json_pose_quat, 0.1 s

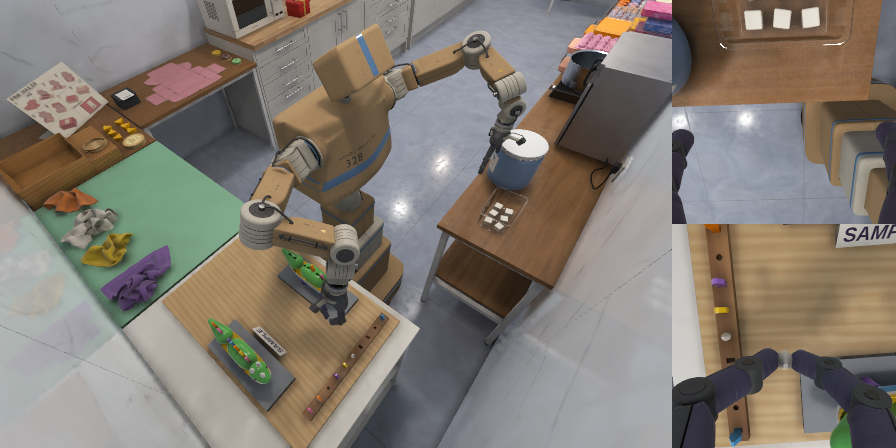R 345 -496 992, -2 -26 -96, -99 12 -1, 6, tips 0 -11 146, 0 12 146. L 431 358 1042, 0 0 -100, 0 -100 0, 126, tips 0 75 146, 0 -74 147. Base. Camera 642 -726 1915, -44 44 -79, 76 64 -7
{"right": {"position": [0.345, -0.496, 0.992], "rotation": [0.096, 0.657, -0.742, 0.092], "gripper": 0.006, "thumb": [0.000, -0.011, 0.146], "index": [0.000, 0.012, 0.146]}, "left": {"position": [0.431, 0.358, 1.042], "rotation": [0.000, -1.000, 0.000, 0.001], "gripper": 0.126, "thumb": [0.000, 0.075, 0.146], "index": [0.000, -0.074, 0.147]}, "base": [0.000, 0.000, 0.000]}

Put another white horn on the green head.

{"right": {"position": [0.310, -0.447, 1.011], "rotation": [0.108, 0.571, -0.811, 0.075], "gripper": 0.000, "thumb": [0.000, 0.001, 0.140], "index": [0.000, -0.007, 0.137]}, "left": {"rotation": [0.000, -1.000, 0.000, 0.000]}, "base": [0.000, 0.000, 0.001]}
